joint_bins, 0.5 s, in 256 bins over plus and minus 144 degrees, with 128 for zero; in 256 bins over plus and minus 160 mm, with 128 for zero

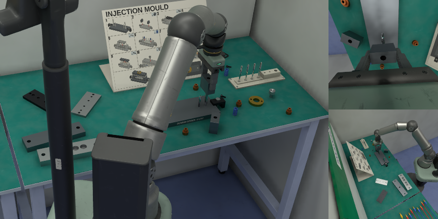R joints 20 40 6 80 -5 61 -132, 618 -172 124, -1 -1 -100, 87 49 -1, 58. Torso joints 470. Base. Camera -941 -138 1173, 79 6 -61, 12 -99 7

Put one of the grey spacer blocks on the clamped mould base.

127 132 127 130 128 122 128 111 128 128 128 128
